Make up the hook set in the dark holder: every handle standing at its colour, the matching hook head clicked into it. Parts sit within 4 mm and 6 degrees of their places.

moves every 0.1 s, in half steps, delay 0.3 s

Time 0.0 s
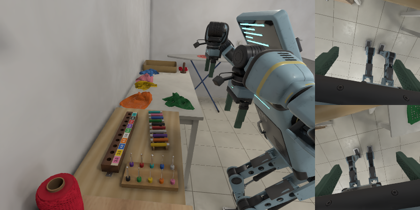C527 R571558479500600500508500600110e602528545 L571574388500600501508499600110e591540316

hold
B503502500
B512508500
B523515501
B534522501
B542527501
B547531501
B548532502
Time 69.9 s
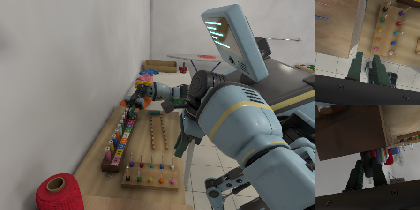C527 R460621469469534411594500467025e554606525 L519584353474596502507500600021e554549280

R533486555511488509500
R549490556528470523500
R553492547541458532500
R547498531548454536500
R541502522550452537500
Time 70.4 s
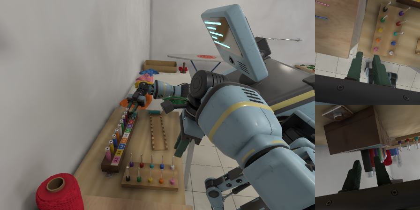C527 R464619476471537412595504470027e557605529 L519584353474596502507500600021e554549280

R539502521550452537500
R538500523550452537500
R537502520550452537500
R536502521550452537500
R536500521550452537500
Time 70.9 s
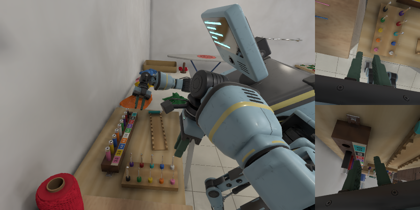C527 R477618485488566426590539521027e558596534 L519584353474596502507500600021e554549280

R536500521548452536500
R536502521550452537500
R536502521548452536500
R536502521547452538500
R539504521547454538500
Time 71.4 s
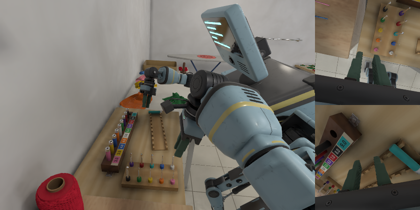C527 R487619491486590459551542575027e563590540 L519584353474596502507500600021e554549280

R547508524545456534500
R545514522534466525500
R537522520519480515500
R523520513507492507500
R509510504
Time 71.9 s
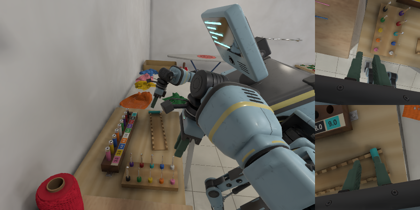C527 R498620497464593491501510600027e577586548 L519584353474596502507500600021e554549280

hold
R500500500
hold
hold
R499516502
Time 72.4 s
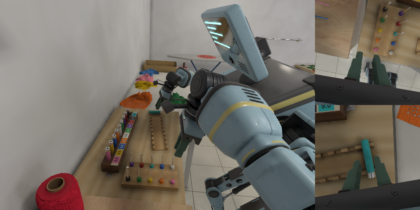C527 R503624500457590496491500600027e585584551 L519584353474596502507500600021e554549280

R499532502501502498500
R500540500
R500538500
R501528498
R501516498500500500474
hold
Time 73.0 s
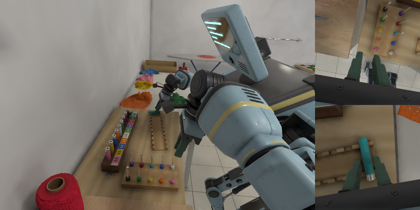C527 R503629500458591497492500600027e585586551 L519584353474596502507500600021e554549280

hold
hold
R499494502
R497470501
R494444498497502498500
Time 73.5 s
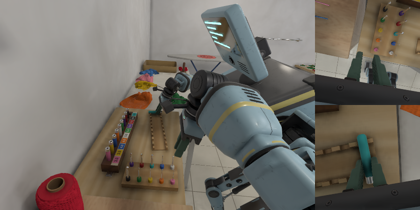C527 R504633500458591497492500600017e585587551 L519584353474596502507500600021e554549280

R487426494484516487500e470478495
R479418488469532477500e452484485
R474430485460542469500e444492480
R472450484455548463500
R468464484453550462500
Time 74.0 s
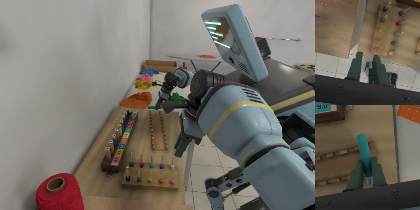C527 R502623499462592494497505600017e582584550 L519584353474596502507500600021e554549280

R463470480452552464500
R459478478454552465500
R459484478454550465500
R457488479452550464500
R455492478452552464500
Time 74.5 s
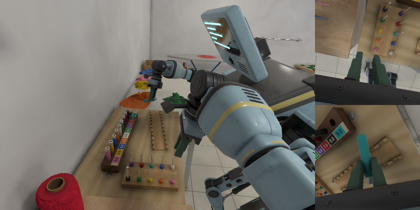C527 R494609495484593466547537580017e568584544 L519584353474596502507500600021e554549280

R453496476452552464500
R452500478454550465500
R452502478454550465500
R450502477454552465500
R444504475455550466500
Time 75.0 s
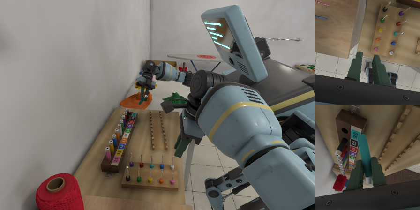C527 R482605489489573433588538527017e559588538 L519584353474596502507500600021e554549280

R439508472459544468500
R447516475473528480500
R462522482488514492500
R479516491497506498500
hold
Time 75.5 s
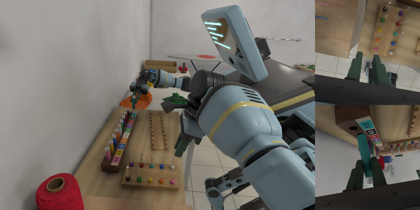C527 R467606482474546415596506473017e556596533 L519584353474596502507500600021e554549280

hold
hold
R498506499
R498514499
R500518500498500499500
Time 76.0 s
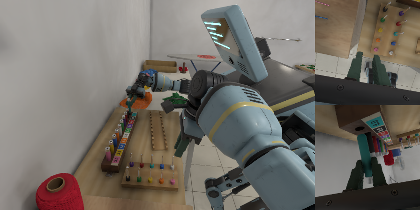C527 R461609480470542415594500467017e554598530 L519584353474596502507500600021e554549280

R500516500
R500520500
R500528500
R500530500
R501526498
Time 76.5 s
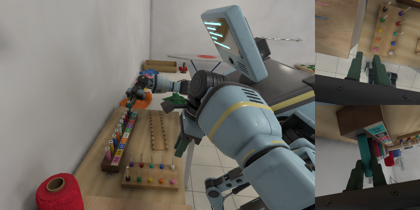C527 R461613479470542414594500467017e554600529 L519584353474596502507500600021e554549280

R501520498
R500514500
hold
R500502500
hold
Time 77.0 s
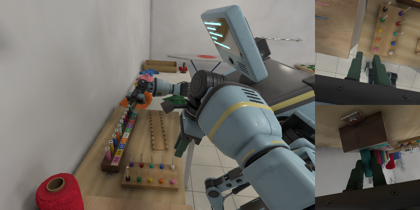C527 R461620479470542414594500467017e554603528 L519584353474596502507500600021e554549280

hold
R500502500500500500510
hold
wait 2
R506494513
R515488536
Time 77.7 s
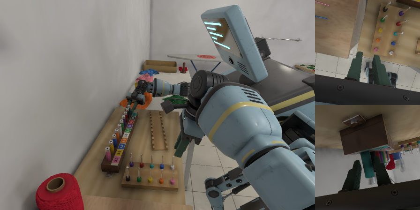C527 R461621479470542414594500467027e554603528 L519584353474596502507500600021e554549280

R538474544507492504500
R568458535518478512500
R582450518532464521540e536456543
R574456501540454526540
R565464492545448530540
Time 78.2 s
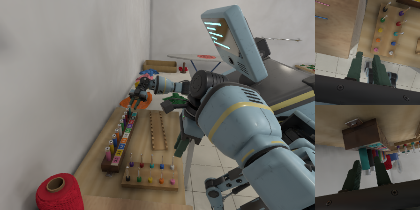C527 R467616486473545415596503471027e557601532 L519584353474596502507500600021e554549280

R560468489547446531540
R557464490547446531540
R557466490548446529534
R558466488547446531500
R558466488547446531500
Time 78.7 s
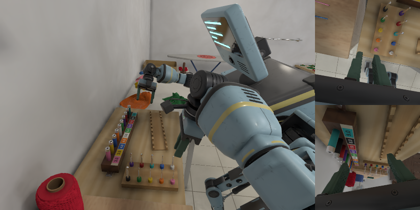C527 R486605486492572431592531522084e562590539 L519584353474597502507500600021e554549280

R558466488545448530500
R558464488545448530500
R559464486547448531500e503454507
R562464486547448531500e509432508
R568462485543452526500e513430509
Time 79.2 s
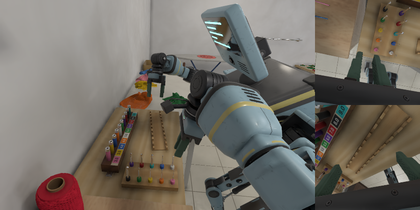C527 R503596483494594466557531576110e561581540 L519584353474597502507500600021e554549280

R576458486538458523500e514436507
R572462485527468518500e520444506
R557472490512484508500e520458506
R536482493503496499500
R514492497
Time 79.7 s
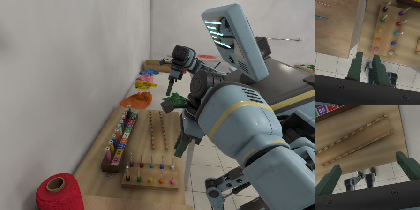C527 R521586479476597500511503599110e564565542 L519584353474596502507500600021e554549280

hold
R500500500500500500500
hold
hold
B500499500
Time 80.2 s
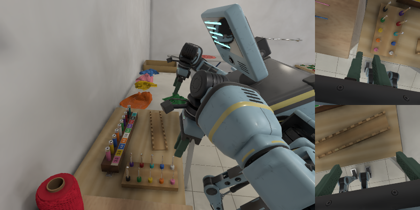C527 R528583478474597502507500600110e566560543 L519584353474597502507500600021e554549280

B500495500
B501489500
B501483500
B502479500
B502474500
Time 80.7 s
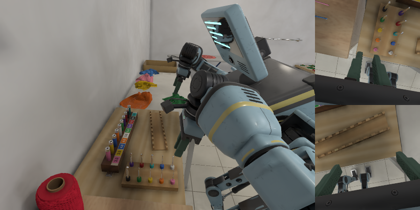C527 R528583479474597502507500600110e566559544 L519584354474596502507500600021e554549281

B502471500
B502468501
B503466501
B503465500
B503464500
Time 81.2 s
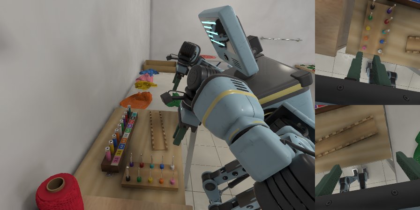C527 R528583492474597502507500600110e566560556 L519584368474596502507500600021e554549293

B502465500
B502467500
B502470500
R499500497 B502473501
B502477500
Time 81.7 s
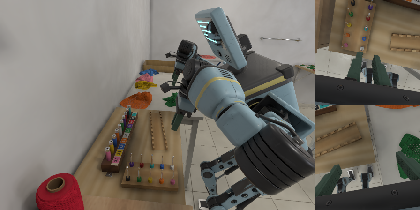C527 R528583512474597502507500600110e566560575 L519584387474596502507500600021e554549312

B502481500
B501487500
B500492500
hold
hold
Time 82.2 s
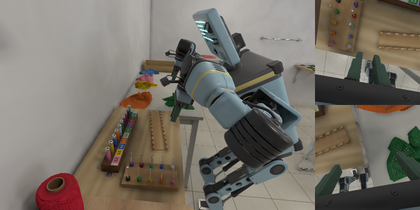C527 R527583525474597502507500600110e566560589 L519584401474596502507500600021e554549326

hold
hold
hold
L484512485500488500500
L468524469500472500500
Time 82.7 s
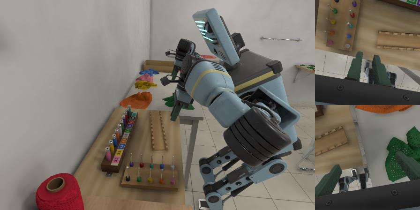C527 R528583526474597502507500600110e566560591 L519584401474596502507500600021e554549328

L464530464500452500500
L466530468500434500500
L469528470500426500500e486500510
L472528470499424502500e486498510
L474528471499424502500e482502512
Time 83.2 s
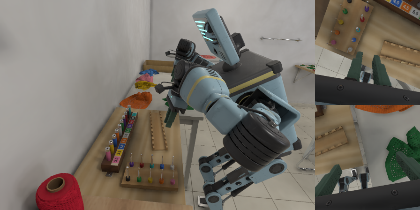C527 R528583526474597502507500600110e566560591 L513589395475597495480500598021e554552328

L475532472500422500500e481502514
L477534473500422500500
L478536476499424502500
L481542478499428502500
L482546481499434502500
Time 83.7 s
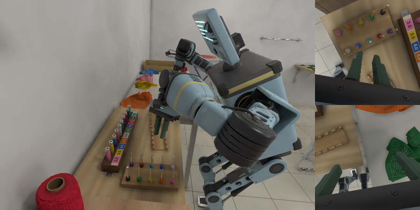C527 R528583526474597502507500600110e566559591 L505597388485597479419500559021e550552331

L485546486500456500500
L492544490500478500500e498508499
L498526496e501502498
L500506500
hold
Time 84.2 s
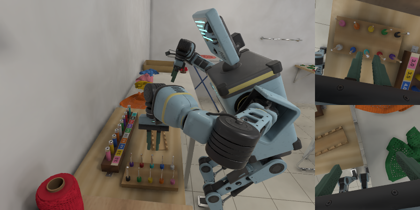C527 R527583526474597502507500600110e566560591 L500609382499597474400501507021e545556333

hold
L498524499
L497546498
L498560499
L498562499
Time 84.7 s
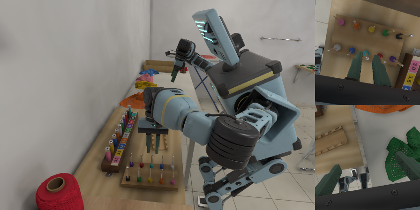C527 R528583526474597502507500600110e566560591 L500612382498597474400500505021e545557333

L500548500
L500532500
L500518500
L500508500500498500479
hold
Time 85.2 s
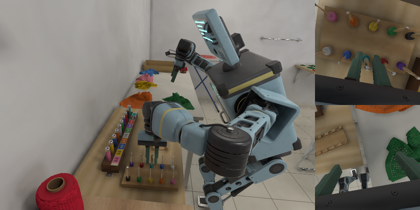C527 R528583526474597502507500600110e566560591 L500626382499597474400500506021e544563333

hold
hold
L500494500
L500470500
L499440502500502500500e504474501
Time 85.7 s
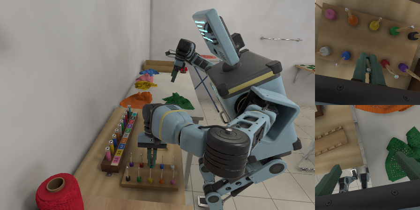C527 R528583526474597502507500600110e566560591 L500628382499597474400500505008e544564333

L495410511500510500500e504456505
L489394528500518500500
L478408559500532500500
L463436588500546500500
L455468609498556499500
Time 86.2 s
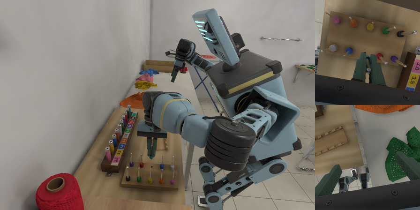C527 R528583526474597502507500600110e566560591 L499613384497597474400500510008e544558333

L451490618498562499500
L450500620500564500500e448488586
L450502620502566501500e454492587
L451502621502566501500e461496589
L451502621500566500500
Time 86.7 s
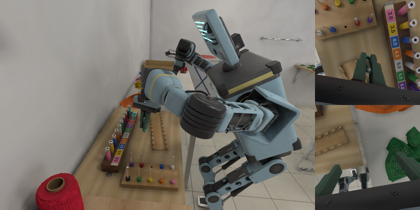C527 R527583526474597502507500600110e566560591 L488601410486596477417501556008e532551351

L450500623500566500500
L450502623502564501500
L451502621502562501500
L452500620500556500500
L454502618502544501500
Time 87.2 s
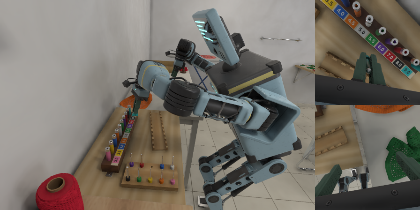C527 R528583526474597502507500600110e566560591 L475601444476597490465502594008e521550377

L455502612502530501500
L464506587501516503500
L475506560501506503500
L485504531
hold
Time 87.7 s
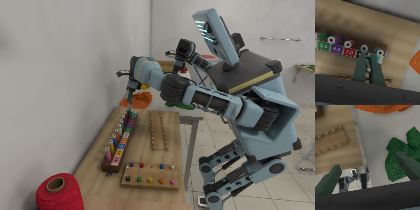C527 R527583526474597502507500600110e566560591 L463601476475597501506501600008e519554408

hold
hold
hold
hold
L500506500
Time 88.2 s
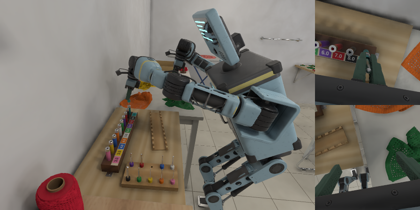C527 R528583526474597502507500600110e566560591 L461602482473596501507501600008e521556419

L499512502
L499514502
L499514502
L500514500
L500516500
L500520500
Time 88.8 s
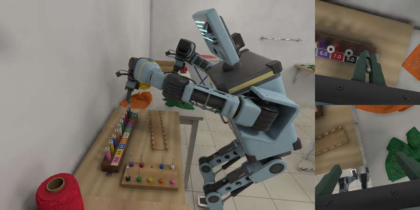C527 R528583526474597502507500600110e566560591 L460604482473596501507501600008e521557419

L500528500
L500530500
L500534500
hold
hold
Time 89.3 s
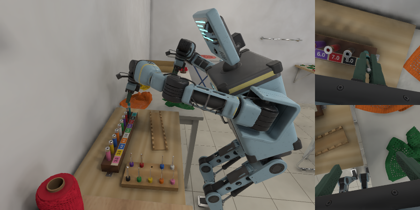C527 R528583526474596502507500600110e566560591 L461608482473596501507500600008e520559419

hold
L499516502
L500506500
L500498500
L500492500
L500490500
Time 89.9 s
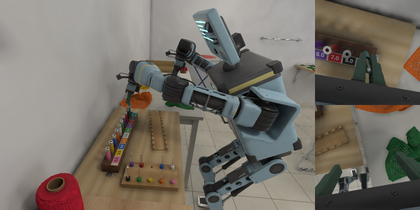C527 R528583526474597502507500600110e566560591 L461608482473596502507500600008e520559418

hold
hold
hold
L500506500
L500510500500500500513
hold
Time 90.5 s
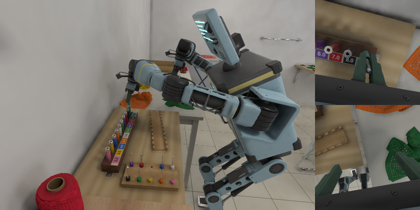C527 R528583526474597502507500600110e566560591 L460607482473596501507501600008e520559419

L500502500
hold
L504500498
L527492496
L548486486
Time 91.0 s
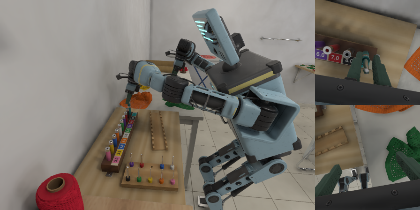C527 R528583526474597502507500600110e566560591 L461608482473596501507501600021e520559419

L551488448500492500500
L540496407500482500500
L524502379500468500500e496482382
L512506369501456498500
L508506368501444498500
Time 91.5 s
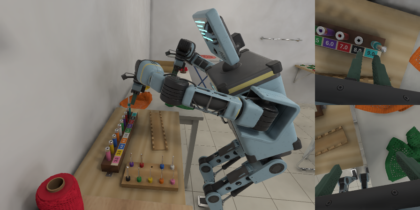C527 R528583526474597502507500600110e566560591 L470606474473596500503501600021e518556408

L508508368500434500500
L508508368498432499500
L508508368499432497500
L509508370500432500500e528496421
L511506371500434500500
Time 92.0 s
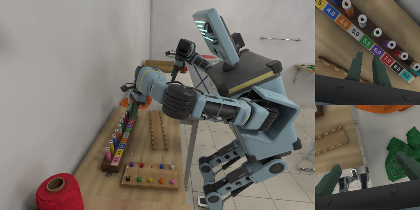C527 R528583526474597502507500600110e566560591 L473607439476596488455500589021e519554378

L511506373500434500500
L510506372500434500500
L510508372500438500500
L510508375500444500500
L510508380500458500500e544508440
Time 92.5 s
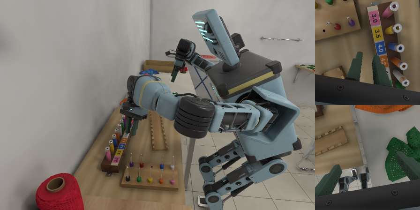C527 R528583526474597502507500600110e566560591 L476609404488597477411500545021e527554356

L508506390498474499500e544504448
L507504413498486499500
L504502443
L501502469
L499500490500500500500
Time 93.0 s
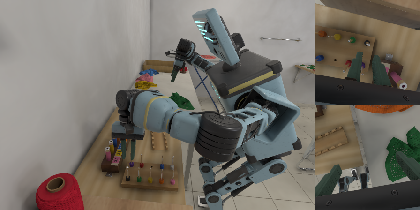C527 R528583526474596502507500600110e566560591 L478611371498597474400500506021e539557339

hold
hold
L496522502
L493546503
L496560502
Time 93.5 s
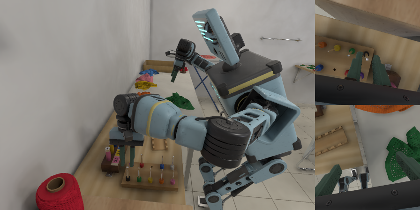C527 R528583526474597502507500600110e566560591 L478612365499597474400500505021e542558335

L500560500
L500550500
L500532500
L500516500
L500508500500500500479
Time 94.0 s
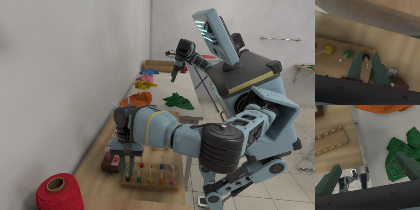C527 R528583526474597502507500600110e566560591 L477624366499597474400500505021e541563336

hold
hold
hold
L500496500
L500470500
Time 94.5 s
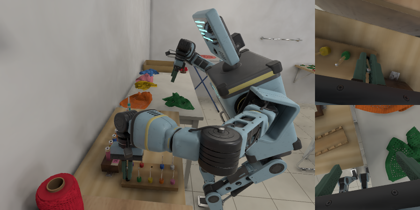C527 R528583526474597502507500600110e566560591 L477628366499597474400500505007e541565336

L498440503500502500500
L497410515500508500500e500462507
L496394531500518500500e495452516
L490408563500532500500e483456530
L482438593500546500500e466466547
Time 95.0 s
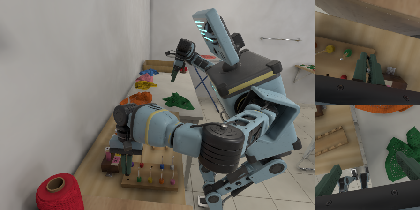C527 R528583526474597502507500600110e566560591 L477619366498597474400500507007e541563336

L477470614498556499500e460476557
L475490625500562500500
L476498628501564498500
L477500629501564498500
L477500629500564500500
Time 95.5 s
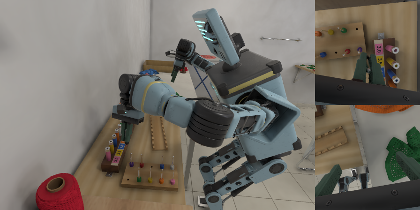C527 R528583526474597502507500600110e566560591 L473601389488596476411500545007e535552345

L476500630502566501500
L477500629502566501500
L477500629500564500500e474498586
L479500630500562500500
L479500630500556500500
